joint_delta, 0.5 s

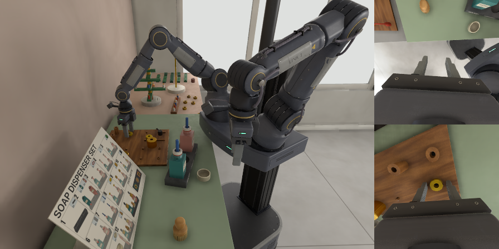R joints 6 46 -26 92 0 37 21, 477 -381 31, 0 0 -100, -71 -71 0, 49. L joints -3 4 -5 105 -21 71 -35, 382 293 281, 0 0 -100, -63 -78 0, 46. Torso joints 519. Base. Camera 768 644 672, -47 -73 -50, -84 54 0

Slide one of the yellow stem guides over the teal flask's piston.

R500502501500500498501479 B500500500
